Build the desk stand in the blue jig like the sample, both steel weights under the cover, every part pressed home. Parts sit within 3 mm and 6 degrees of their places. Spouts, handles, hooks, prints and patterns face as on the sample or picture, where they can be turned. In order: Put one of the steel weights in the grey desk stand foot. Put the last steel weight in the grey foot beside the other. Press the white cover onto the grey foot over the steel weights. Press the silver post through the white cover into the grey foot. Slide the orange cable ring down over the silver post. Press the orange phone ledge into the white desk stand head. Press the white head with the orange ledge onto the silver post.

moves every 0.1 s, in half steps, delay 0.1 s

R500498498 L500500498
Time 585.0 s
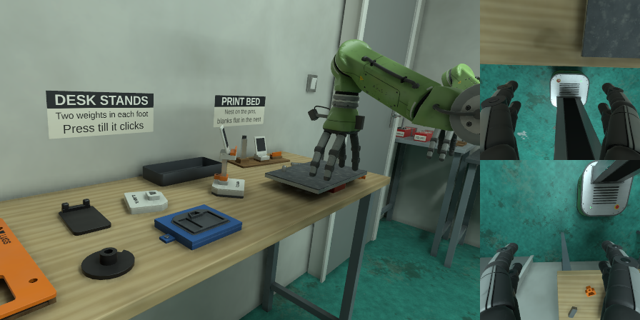C514 R683551521500600500432500427126t518426647i518574647m482574647r482426647e674510448 L567550441500600500569500573126t518574647i518426647m482426647r482574647e606508378

R500492498 L500494498
R502480500e500482500 L502480498e500482500
R502466500e500468500 L502464498e500466500
R502458498e500460500 L500456500e500458500
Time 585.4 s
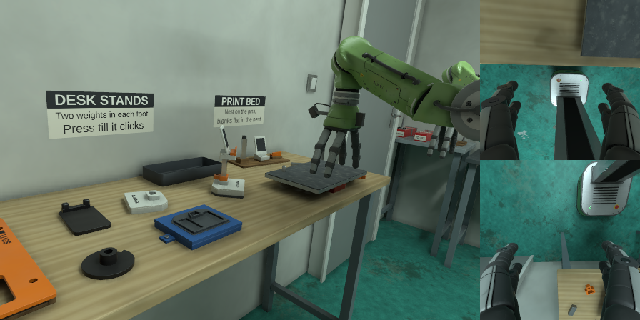C514 R683546521500600500432500427126t518426647i518574647m482574647r482426647e674506448 L567546441500600500569500573126t518574647i518426647m482426647r482574647e606504378

R500464498e500462498 L500464498e500462500
R500476498e500474498 L502478498e500476500
hold
L500498500
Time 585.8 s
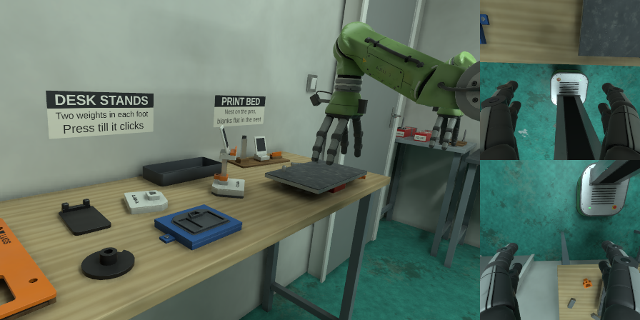C514 R683541521500600500432500427126t518426647i518574647m482574647r482426647e674500448 L567541441500600500569500573126t518574647i518426647m482426647r482574647e606499378

hold
hold
hold
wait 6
B501501501
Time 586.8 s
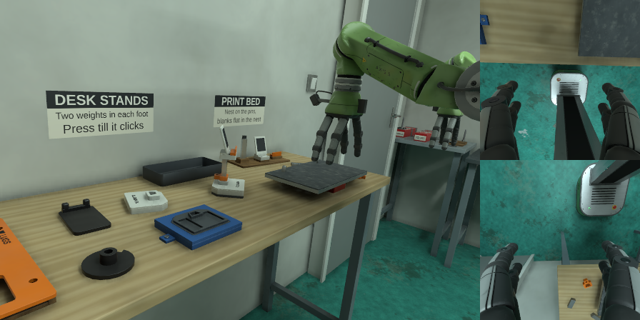C514 R683541521500600500432500427126t518426647i518574647m482574647r482426647e674500448 L567541441500600500569500573126t518574647i518426647m482426647r482574647e606499378

B507505505
B517512514
B528521523
B537528531
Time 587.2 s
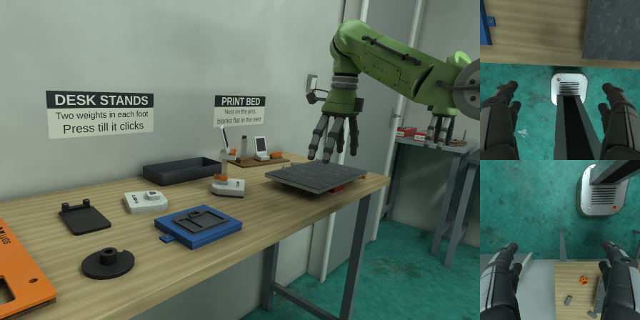C514 R672541523499600500434499425126t518426647i518574647m482574647r482426647e664500449 L560540439499600500566501575126t518574647i518426647m482426647r482574647e598499377

B544534536
B548538540
B549539541
B547537540
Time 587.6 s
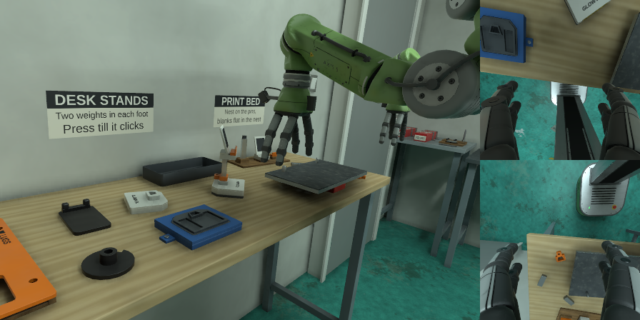C514 R629541526500600500444500417126t518426647i518574647m482574647r482426647e633500452 L528541429500600500557500582126t518574647i518426647m482426647r482574647e576499372

B543533536
B536528530
B527521523
B517513515
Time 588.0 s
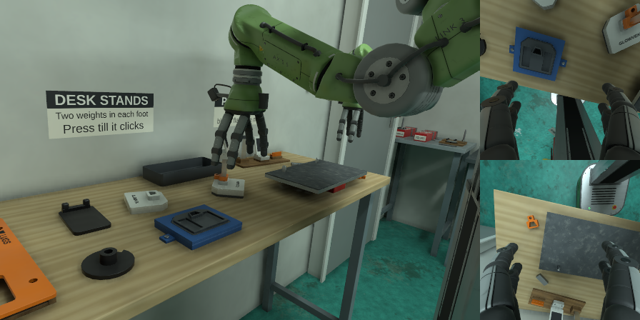C514 R600541524500600500451500413126t518426647i518574647m482574647r482426647e612500451 L507541420500600500549500587126t518574647i518426647m482426647r482574647e562499368

hold
hold
R511502504 L509494503 B500500500
R508506513500494500500t500506500i500494500m500494500r500506500 L493486497
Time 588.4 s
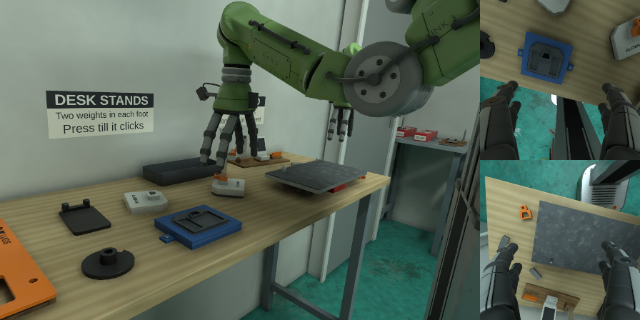C514 R595541524500600500452500412126t518426647i518574647m482574647r482426647e605500451 L504541418500600500548500588126t518574647i518426647m482426647r482574647e557499366

R499510522500484500500t500512500i500489500m500489500r500511500 L468480489e484492515
R500516538500474500500t500511500i500489500m500489500r500511500 L438480479500498498500e473492520
R508522555500464500500t500509499i500489499m500489499r500511499 L417484470500496500500
R517530574502454500500t500506500i500489500m500489500r500511500 L406490464500496500500
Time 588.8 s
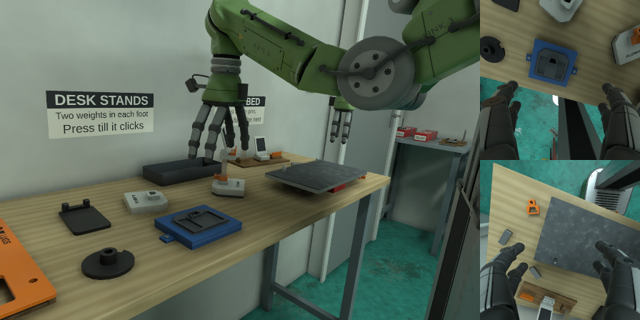C514 R596545532500600499469499405106t518439647i518561647m482561647r482439647e604501459 L492537414501600500546500589126t518574647i518426647m482426647r482574647e551497370

R523536586502448500500t500505500i500489500m500489500r500511500 L405494460500494502500
R526538591502444500500t500506500i500488500m500488500r500512500 L406494455500492502500
R526538591502442502500t500507500i500489500m500489500r500511500 L407496447498490502500
R524540589502444502500t500508500i500496500m500496500r500504500 L410500437498488502500
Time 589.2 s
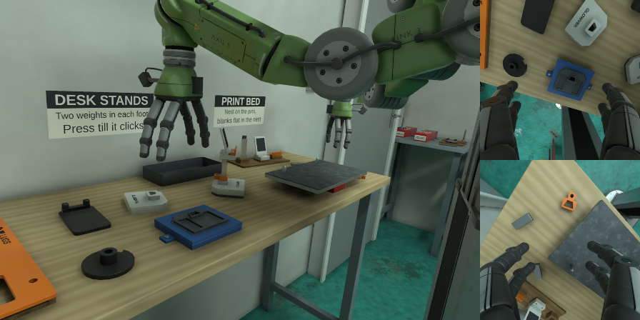C514 R600552549500600499504499400087t518445647i518549647m482549647r482451647e604502471 L474536406501600500542499591126t518574647i518426647m482426647r482574647e542495373

R521540584504448499500t500508500i500495500m500495500r500504500 L416500428500484502500
R519540572504454499500t500508500i500497500m500497500r500503500 L430500413500478502500
R516540554504464501500t500507500i500483498m500483498r500517498 L445500403498472502500
R511538533504478501500t500498500i500499500m500499500r500502500 L464500396498468502500
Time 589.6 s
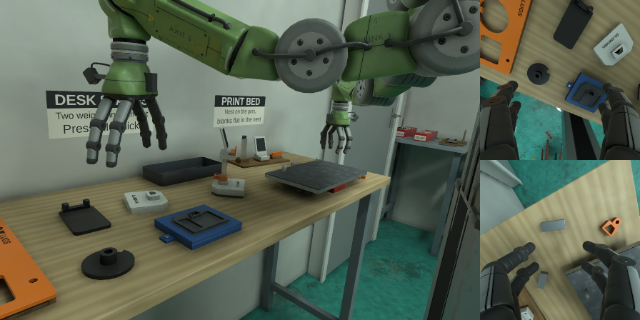C514 R605563567500600498542499409068t518456647i518540647m482540647r482459647e605501491 L456536387501600500527500596126t518574647i518426647m482426647r482574647e529493371

R508532513504490499500t500501500r500498500 L482498392498464502500
R504516501 L499500389500462502500
L514502389500462502500
L524500389498460500500
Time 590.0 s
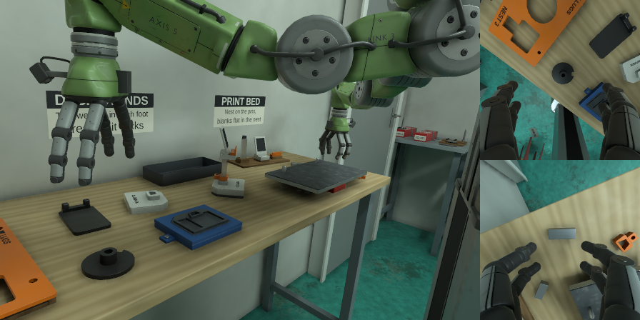C514 R605567569500600500546500411069t518457647i518542647m482542647r482458647e605502492 L454536364500600501499499600126t518574647i518426647m482426647r482574647e529494365

R502500498 L533500394498460500500
L541500399498462500500
L548500402498462500500
L545504410498464500500
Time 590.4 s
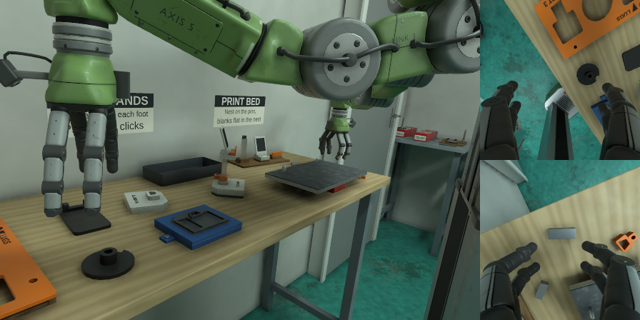C514 R605567569500600500546500411069t518457647i518542647m482542647r482458647e605502492 L463536342499600500470499595126t518574647i518426647m482426647r482574647e535495359

L539512423500470498500
R500498498 L526522447500480498500
L512528474
L504520489498498500500
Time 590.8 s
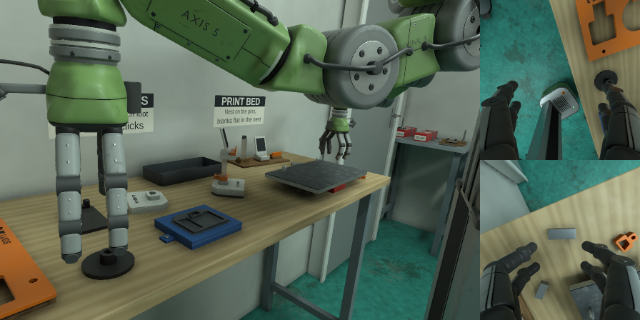C514 R605567569500600500546500411069t518457647i518542647m482542647r482458647e605502492 L468540330499600500456499590126t518574647i518426647m482426647r482574647e538497357

hold
hold
L502498500
hold
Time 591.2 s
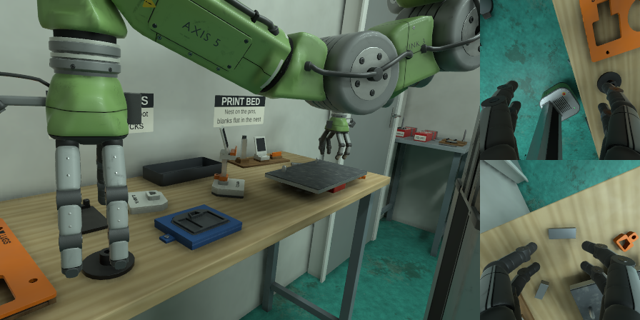C514 R605567569500600500546500411069t518457647i518542647m482542647r482458647e605502492 L468541330499600500456500590126t518574647i518426647m482426647r482574647e538498357

hold
R502498498
R501498496 L501500496
hold
hold
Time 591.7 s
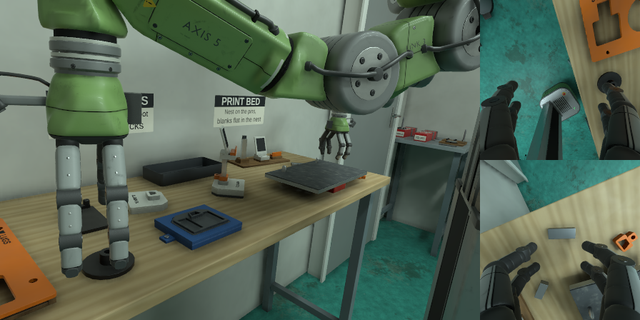C514 R605567569500600500546500411069t518457647i518542647m482542647r482458647e605502492 L468541330499600500456500590126t518574647i518426647m482426647r482574647e538498357

hold
R510510499
R516522500500498500500
R516534498
R508538499
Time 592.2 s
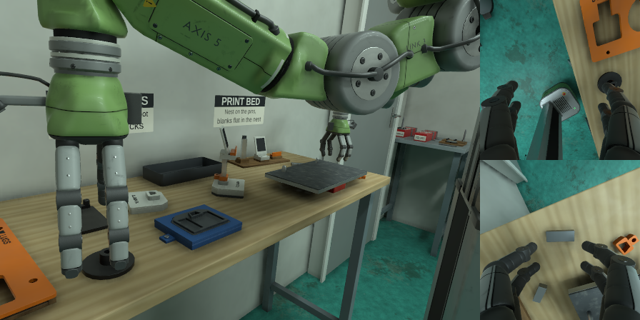C514 R607570569500600500547500412069t518457647i518542647m482542647r482458647e606503492 L468541330499600500456500590126t518574647i518426647m482426647r482574647e538498357

R504532499
R502522500
R502514498
R501512496
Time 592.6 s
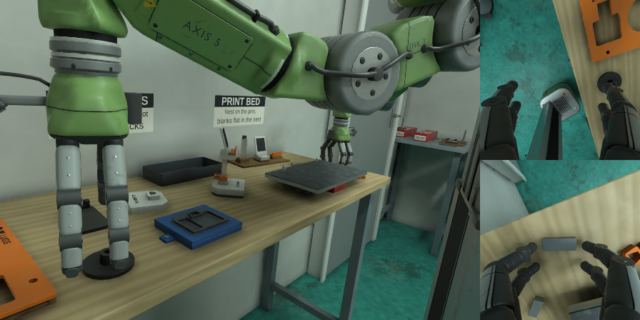C514 R608577569500600500547500412069t518457647i518542647m482542647r482458647e606505493 L468541330499600500456500590126t518574647i518426647m482426647r482574647e538498357

R502506498
hold
hold
hold
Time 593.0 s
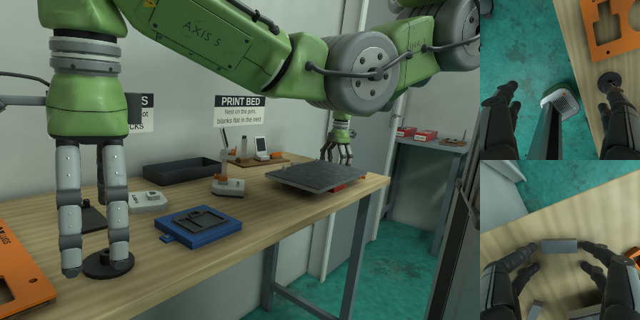C514 R608578569500600500547500412069t518457647i518542647m482542647r482458647e606505493 L468541330499600500456500590126t518574647i518426647m482426647r482574647e538498357

Rt500506500i500495500m500495500r500506500
Rt500511500i500489500m500489500r500511500
Rt500512500i500488500m500488500r500512500
Rt500512500i500488500m500488500r500512500
Rt500498500i500500499m500488500r500512500
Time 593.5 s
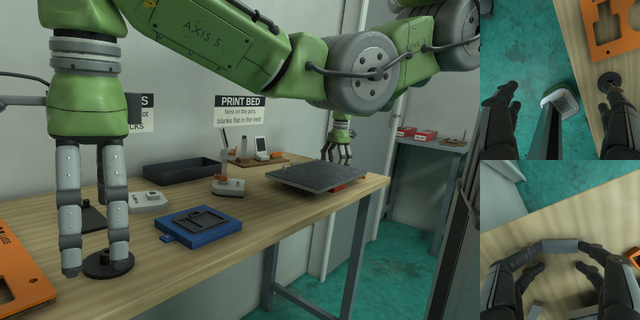C514 R608578569500600500547500412052t518467647i518535647m482531647r482469647e606505493 L468541330499600500456500590126t518574647i518426647m482426647r482574647e538498357

Rt500506498i500490498m500493498r500507498
Rt500518495i500473492m500480493r500519493
Rt500529490i500460485m500470485r500530486
R500488498t500531489i500458483m500471486r500529486
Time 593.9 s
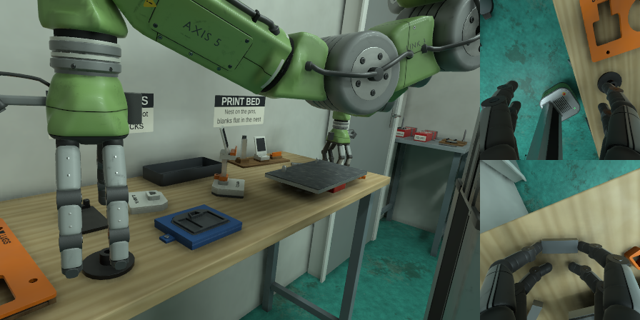C514 R608578569500600500547500412050t518467646i518533646m482511641r482489641e606505493 L468541330499600500456500590126t518574647i518426647m482426647r482574647e538498357

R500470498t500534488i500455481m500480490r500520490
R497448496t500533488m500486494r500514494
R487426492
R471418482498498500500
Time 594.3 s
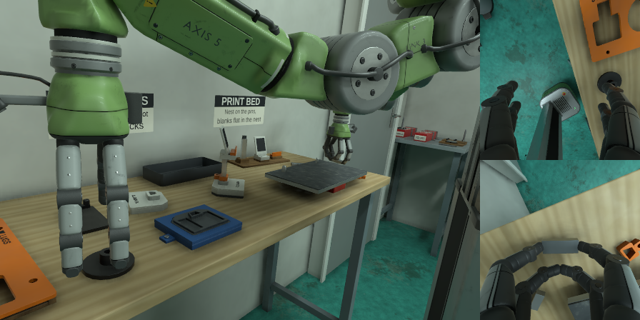C514 R607569568500600500547500412049t518469646i518534646m482505639r482494639e605503491 L468541330499600500456500590126t518574647i518426647m482426647r482574647e538498357

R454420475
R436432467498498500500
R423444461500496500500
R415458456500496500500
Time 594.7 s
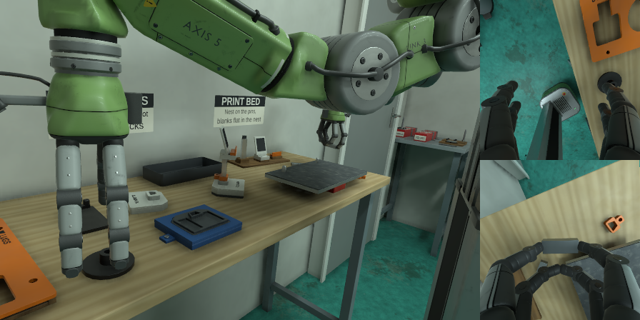C514 R594554562500600500548500413049t518469646i518534646m482505639r482495640e601500486 L468541330499600500456500590126t518574647i518426647m482426647r482574647e538498357

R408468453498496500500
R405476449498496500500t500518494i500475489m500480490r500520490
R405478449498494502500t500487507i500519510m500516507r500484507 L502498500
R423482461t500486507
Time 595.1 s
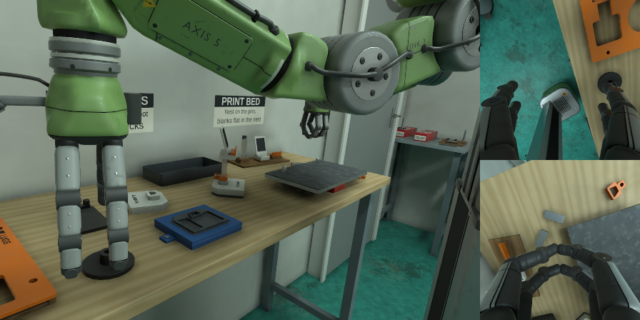C514 R573548552500600500551500414000t518491642i518504639m482506641r482494641e596499479 L468541330499600500456500590126t518574647i518426647m482426647r482574647e538498357

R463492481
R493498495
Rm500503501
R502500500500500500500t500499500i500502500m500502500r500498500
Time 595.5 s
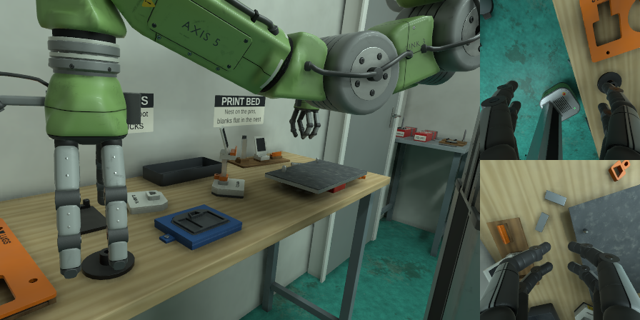C514 R568547550500600500552500415026t518478647i518521646m482521646r482479646e595499479 L468541330499600500456500590126t518574647i518426647m482426647r482574647e538498357

R504502501500506500500t500496500i500505500m500505500r500495500
R507502505500516500500
R512506510500532500500r500497500
R517510516500546500500
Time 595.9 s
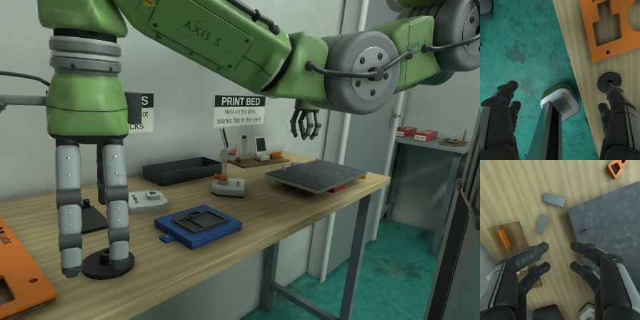C514 R569547551500600500544500410034t518475647i518525646m482525646r482475646e595499479 L468541330499600500456500590126t518574647i518426647m482426647r482574647e538498357

R521514519500554500500
R523516521500560500500
R524514523500562500500
R524514523502564500500
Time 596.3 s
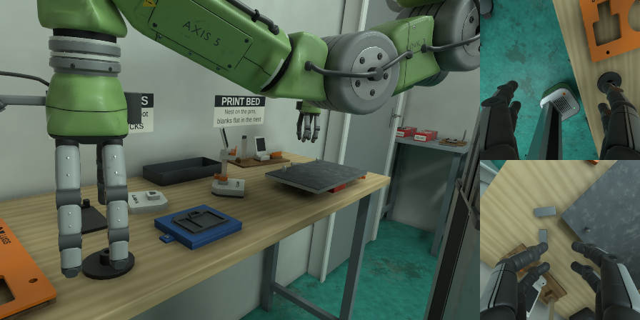C514 R574551556500600499498499400035t518474647i518526646m482526646r482475646e596502483 L468541330499600500456500590126t518574647i518426647m482426647r482574647e538498357

R523514521502564500500
R523516521500564500500
R523514521500564500500
R524514523500562500500
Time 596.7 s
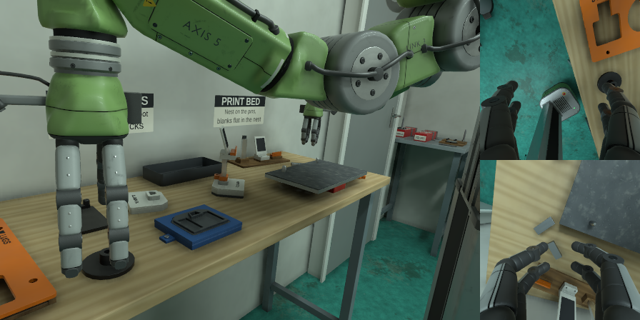C514 R579555560500600500452499412035t518474647i518526646m482526646r482475646e596505487 L468541330499600500456500590126t518574647i518426647m482426647r482574647e538498357

R524514523502562500500
R524516523502564500500
R523516521500564500500
R521518521500564500500
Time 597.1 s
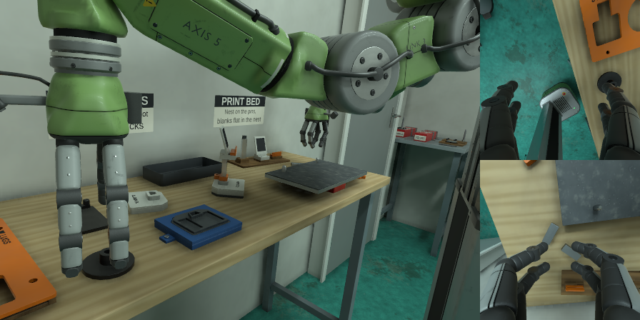C514 R583558566500600500417500444035t518474647i518526646m482526646r482475646e598507491 L468541330499600500456500590126t518574647i518426647m482426647r482574647e538498357

R521524519500560500500
R519530517500552500500
R514530512502536500500
R507530505502518500500
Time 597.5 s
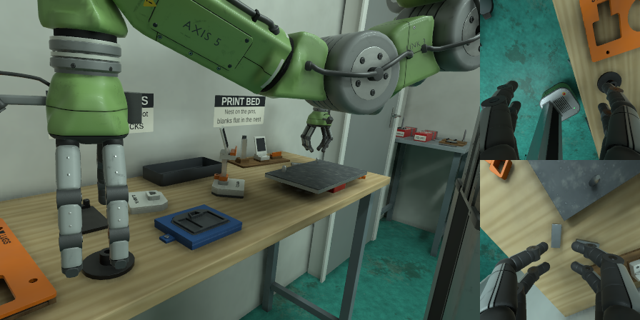C514 R587565570500600499402500478035t518474647i518526646m482526646r482475646e599509494 L468541330499600500456500590126t518574647i518426647m482426647r482574647e538498357

R504520499502506500500
R502508498500502500500
hold
R502498498
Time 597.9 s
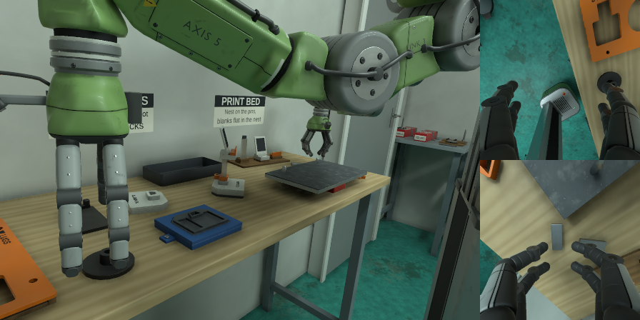C514 R587567570500600500402500481035t518474647i518526646m482526646r482475646e599509494 L468541330499600500456500590126t518574647i518426647m482426647r482574647e538498357

hold
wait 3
R506510501
R510524502502500502500
R508534501
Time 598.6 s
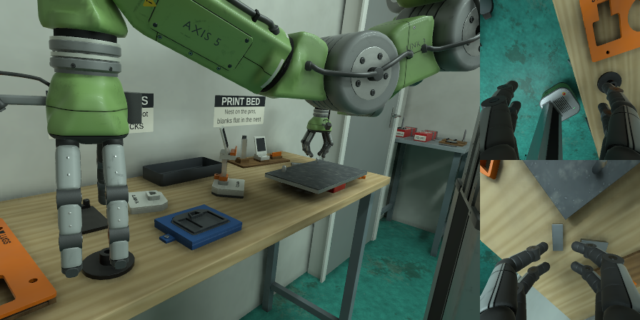C514 R588570570500600500402500481035t518474647i518526646m482526646r482475646e599510494 L468541330499600500456500590126t518574647i518426647m482426647r482574647e538498357

R504536501
R502530500
R502520498
R500514498
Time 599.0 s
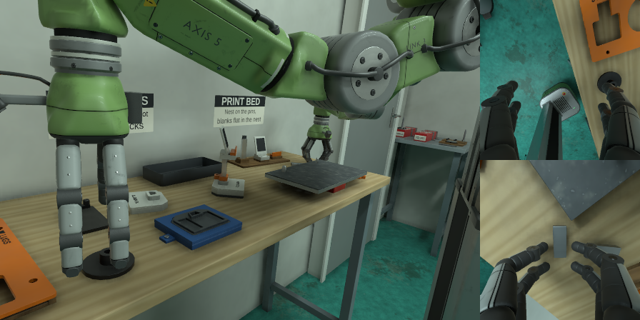C514 R589576571499600500402499481035t518474647i518526646m482526646r482475646e599511494 L468541330499600500456500590126t518574647i518426647m482426647r482574647e538498357

R502512498
hold
hold
hold
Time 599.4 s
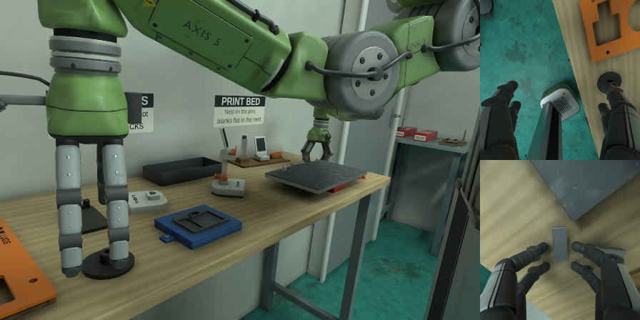C514 R589578570499600500402500481035t518474647i518526646m482526646r482475646e599512494 L468541330499600500456500590126t518574647i518426647m482426647r482574647e538498357

Rt500505500i500495500m500495500r500505500
Rt500511500i500490500m500489500r500511500
Rt500511500i500489500m500489500
Rt500507498i500490497m500490497r500510497
Rt500515493i500477490m500478490r500522490
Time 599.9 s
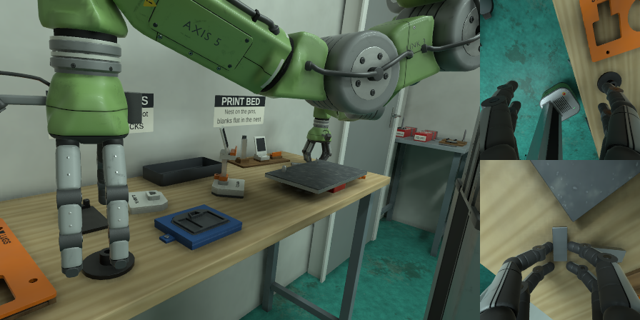C514 R589578570499600501402500481019t518483647i518518647m482515646r482485646e599512494 L468541330499600500456500590126t518574647i518426647m482426647r482574647e538498357

R500500498t500524487i500465481m500468482r500532481
R500488498t500526486i500464480m500472483r500529482
R502468500t500527486i500463479m500475485r500525485
R502444500
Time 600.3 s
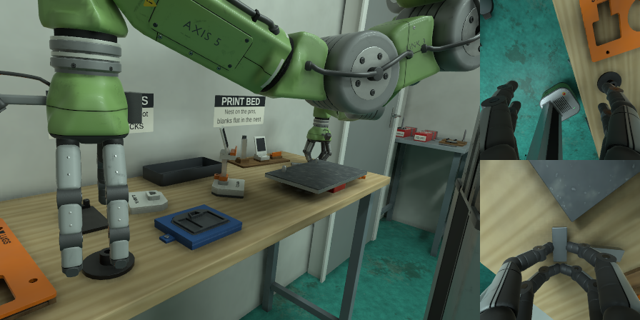C514 R589576571499600501402499481015t518485646i518516645m482505641r482495641e599512494 L468541330499600500456500590126t518574647i518426647m482426647r482574647e538498357

R502424498
R499410496
R497404494498498498500
R495402493498496498500
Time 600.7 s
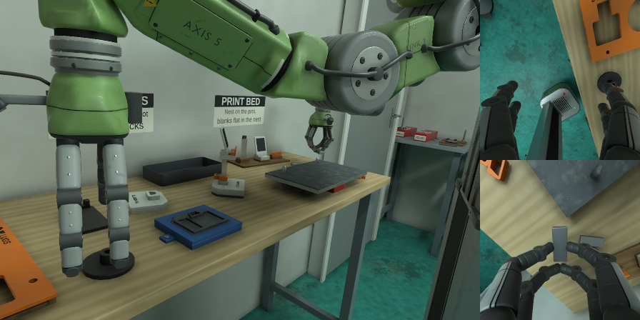C514 R588558570500600501402500481015t518485646i518516645m482505642r482495642e599507494 L468541330499600500456500590126t518574647i518426647m482426647r482574647e538498357

R493400493500494500500
R490400489500492500500
R488400488498490500500
R481402483498486500500
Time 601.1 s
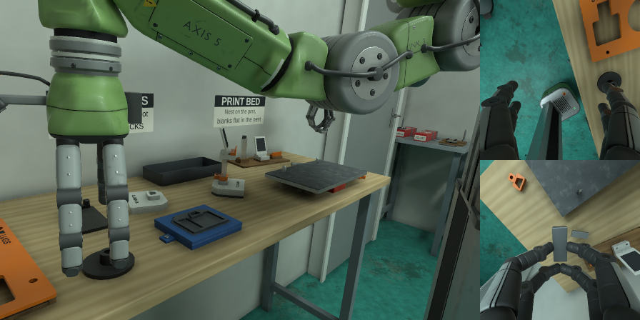C514 R586537568500600501403500475015t518485646i518516645m482505642r482495642e598498495 L468541330499600500456500590126t518574647i518426647m482426647r482574647e538498357

R474402474498482500500
R460414462498472500500
R446434448498460498500
R430460436498450498500
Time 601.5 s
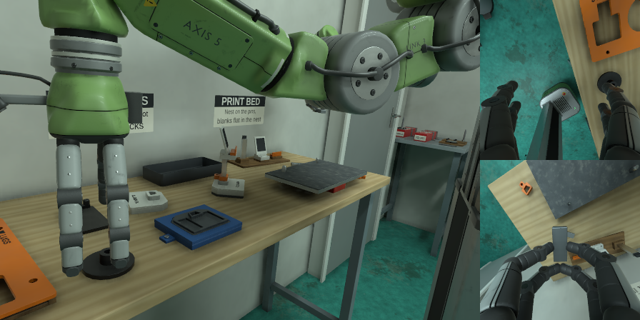C514 R578520561500600501410500456015t518485646i518516645m482505642r482495642e595485491 L468541330499600500456500590126t518574647i518426647m482426647r482574647e538498357

R420484427498444500500e482474448 Le500502500
R416500424498440500500e483494452
R416506424498440500500e481508456
R416508426500442500500e481512465
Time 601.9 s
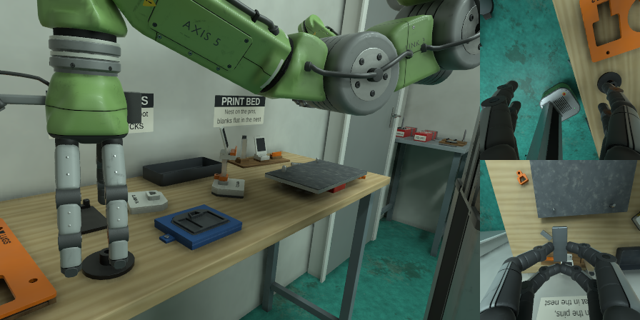C514 R562518547500600500433500426015t518485646i518516645m482505642r482495642e592483483 L468541330499600500456500590126t518574647i518426647m482426647r482574647e538498357

R421508433500446502500e481510470
R451506457498466502500e489504481
R485500484e495500497
R502498500498498500500
